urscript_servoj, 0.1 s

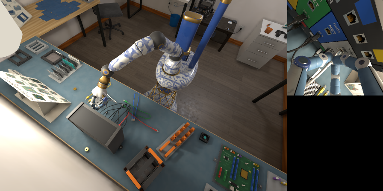R joints 21 43 -17 79 60 32 -8, 696 -308 180, 67 -8 -74, 27 -90 34, 5, tips 0 -14 146, 3 1 141, -12 7 146. Torso joints 514. Base. Camera 915 93 953, -49 -18 -85, -44 89 7
servoj([0.3647, 0.7510, -0.3011, 1.3734, 1.0414, 0.5504, -0.1435])
rq_move(247)
set_thumb([0.000, -0.014, 0.146])
set_index([0.003, 0.001, 0.141])
set_middle([-0.012, 0.007, 0.146])
set_torso([0.514])
set_base([0.000, 0.000, 0.0000])

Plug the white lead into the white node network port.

servoj([0.3633, 0.7584, -0.3041, 1.3612, 1.0378, 0.5541, -0.1355])
rq_move(255)
set_thumb([0.000, -0.006, 0.142])
set_index([0.002, 0.001, 0.141])
set_middle([-0.004, -0.002, 0.141])
set_base([0.000, 0.000, 0.0001])
